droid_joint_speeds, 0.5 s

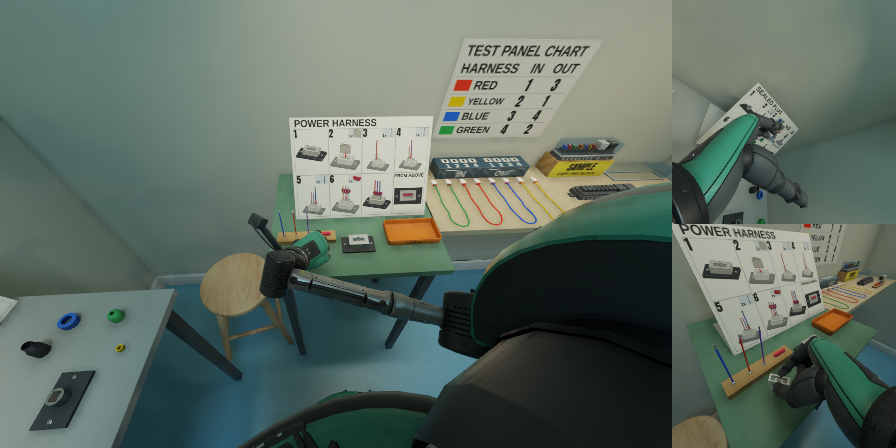R joints 17 22 -47 105 -28 -101 134, 471 -166 68, 58 1 -81, 12 -99 7, 1, tips 15 35 124, 16 57 125, 7 45 63, -10 42 56, -22 42 51. L joints -31 2 81 124 107 -55 45, 218 549 344, 90 -42 13, -44 -87 20, 96, tips 15 12 123, 21 -106 124, 4 -106 125, -13 -107 122, -28 -104 102. Torso joints 333. Base. Head -29 45. Camera 90 -39 588, 58 -34 -74, -48 -87 2

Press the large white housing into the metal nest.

[-0.09, 0.29, 0.05, 0.22, 0.16, 0.21, -0.09, 1.00, 0.000, 0.000, 0.000, 0.000, 0.000, 0.000, 0.000, 0.000, 0.000, 0.000, 0.004, -0.002, 0.000, 0.000, 0.000, 0.00, 0.00, 0.00, 0.00, 0.00, 0.00, 0.00, 0.00, 0.000, 0.000, 0.000, 0.000, 0.000, 0.000, 0.000, 0.000, 0.000, 0.000, 0.000, 0.000, 0.000, 0.000, 0.000, 0.001, 0.000, 0.000, 0.000, 0.00, 0.00]
